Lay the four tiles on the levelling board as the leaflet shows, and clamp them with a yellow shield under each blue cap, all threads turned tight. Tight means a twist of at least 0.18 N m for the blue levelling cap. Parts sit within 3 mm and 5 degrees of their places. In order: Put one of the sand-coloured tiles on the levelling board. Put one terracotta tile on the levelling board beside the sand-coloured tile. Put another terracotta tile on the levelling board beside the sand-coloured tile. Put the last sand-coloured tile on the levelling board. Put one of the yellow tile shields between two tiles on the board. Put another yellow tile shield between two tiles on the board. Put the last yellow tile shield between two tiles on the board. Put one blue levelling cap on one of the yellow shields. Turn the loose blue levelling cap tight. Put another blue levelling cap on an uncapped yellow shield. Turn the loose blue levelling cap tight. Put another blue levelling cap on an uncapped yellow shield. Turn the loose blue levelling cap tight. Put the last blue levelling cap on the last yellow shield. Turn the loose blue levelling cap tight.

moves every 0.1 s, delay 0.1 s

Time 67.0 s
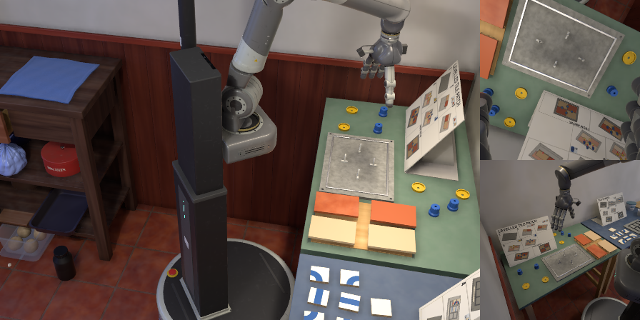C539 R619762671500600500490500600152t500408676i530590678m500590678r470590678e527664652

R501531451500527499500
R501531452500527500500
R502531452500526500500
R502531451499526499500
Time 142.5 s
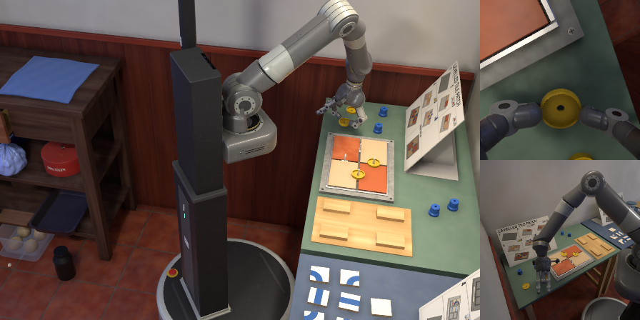C539 R607837734494600506425491566038t500469658i530610669m500530660r470612667e576698672

R506470467r500492505
R510483453i500499501r500492505
R512495445r500492504
R512500444
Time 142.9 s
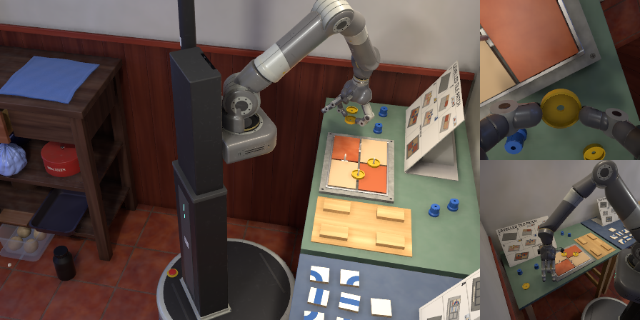C539 R610827718494600506425492566038t500469658i530608670m500530660r470602673e570689661

R511501447
R509502454r500496502
R508504464
R505508478
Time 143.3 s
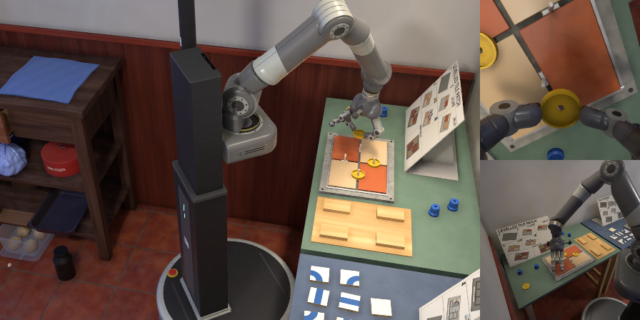C539 R615828696494600507425491566038t500469658i530608670m500530660r470596676e568687648

R502511490
R500508497
hold
hold
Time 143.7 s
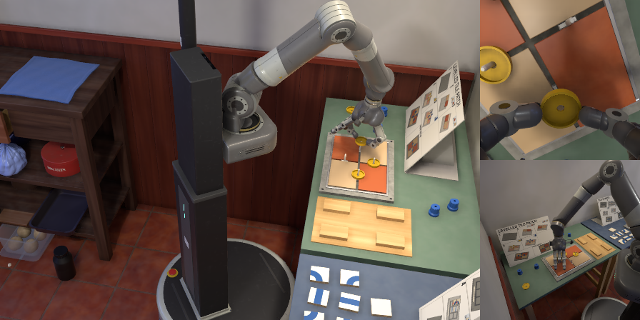C539 R616831692494600506425491566038t500469658i530608670m500530660r470594677e569689645

hold
R501503500
R501507500
R500510500
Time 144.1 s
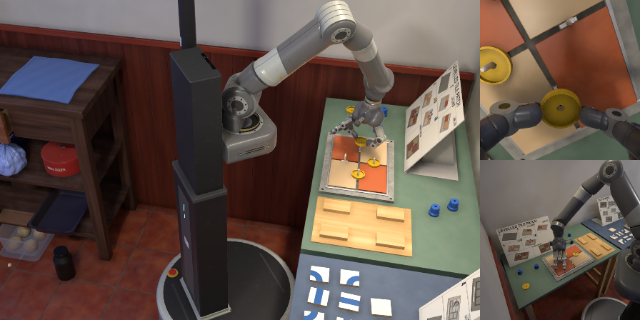C539 R616832692494600506425491566038t500469658i530608670m500530660r470594677e570689645

R499512501
R499513500
R500513500
R500510500
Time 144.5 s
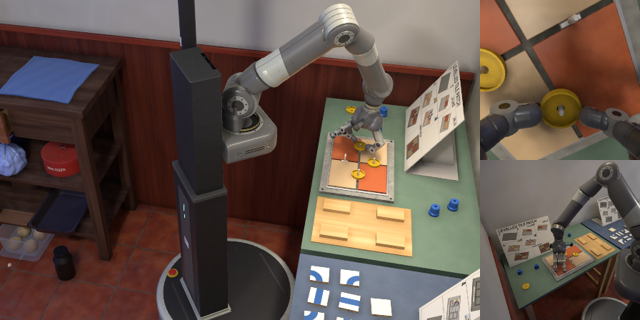C539 R616838692494600506425491566038t500469658i530608670m500530660r470594677e573692646

R500507500
hold
hold
hold
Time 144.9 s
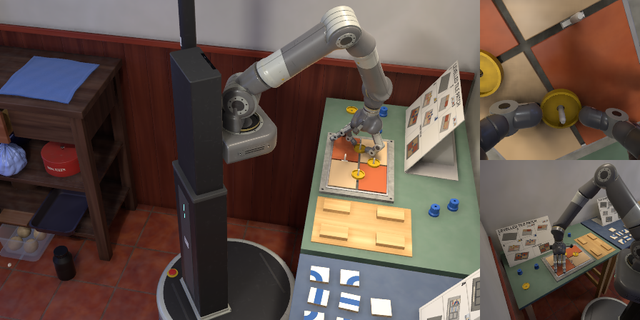C539 R616840692494600506425491566038t500469658i530608670m500530660r470595677e574694646

hold
Rt500502499m500497499
Rt500499500m500499500
Rt500498500m500502500
Rt500497500m500503500
Rt500495500m500505501
Rt500495501i500505497r500506497
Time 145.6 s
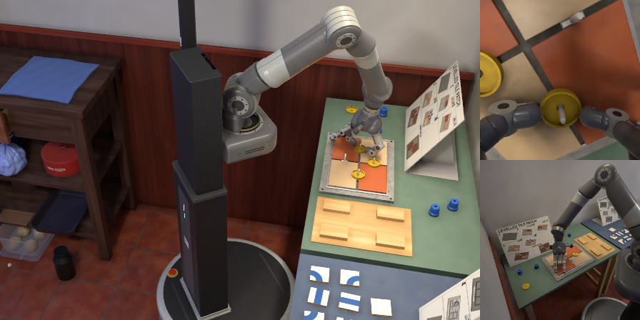C539 R616840692494600506425491566040t500468658i530608670m500531660r470595677e574694646

Ri500509494m500503501r500521487
Rt500497501r500521487
R500497500i500506495r500517489
R500490500i500509492r500511492
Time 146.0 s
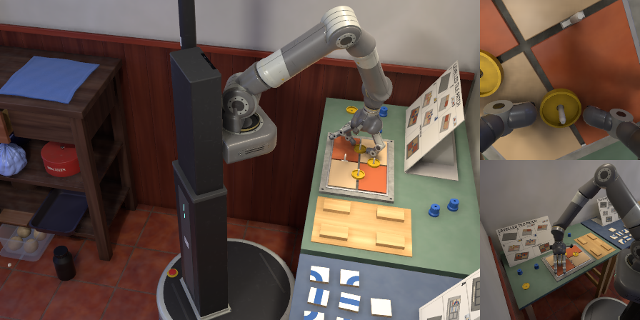C539 R616840692494600506425491566049t500463659i530614666m500535661r470610668e574694646

R500481501i500508493r500508494
R500473502i500507494r500507495
R500471511
R502474528500498500500r500502498
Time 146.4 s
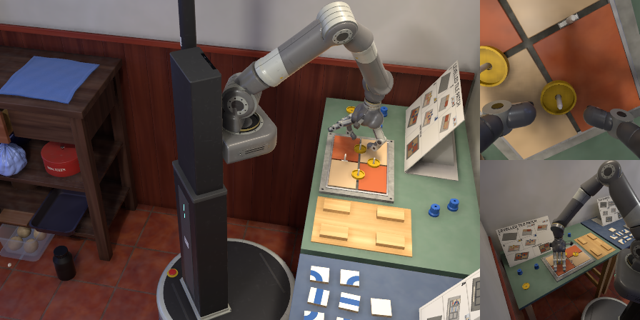C539 R616832692494600506425492566050t500462659i530623658m500535661r470622659e570689646

R503483544499497500500
R503493553499496501500
R503499556500496501500
R503500557500496500500
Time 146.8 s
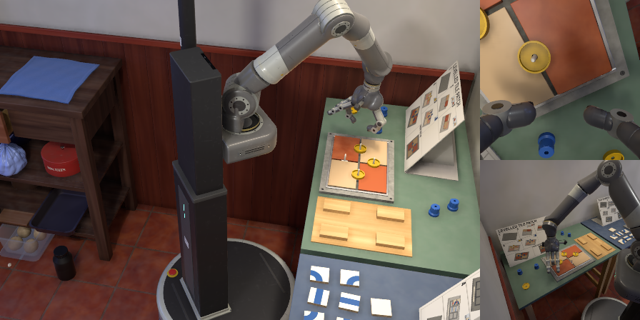C539 R617824710494600505423492563050t500462659i530624657m500535661r470624657e570689654

R503500557500496499500
R503500557500496499500
R503500556500497500500
R503500556501497500500
